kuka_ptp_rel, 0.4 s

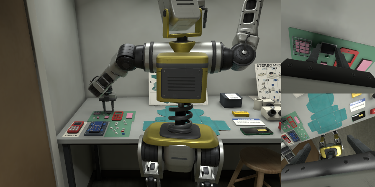R joints 152 16 -111 83 -32 100 -119, 338 -47 554, 0 0 -100, 0 -100 0, 110. L joints 33 43 -22 58 47 -86 0, 469 471 21, 0 0 -100, 13 -99 0, 43. Torso joints 471. Base. Camera -869 4 589, 94 17 -31, 17 -98 -3

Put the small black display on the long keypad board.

R: PTP_REL {A1 0.06, A2 0.02, A3 0.02, A4 0.06, A5 0.03, A6 -0.01, A7 0.05}
L: PTP_REL {A1 -1.45, A2 2.13, A3 1.22, A4 5.08, A5 1.19, A6 -2.92, A7 1.79}
L: GRIP(39.9)
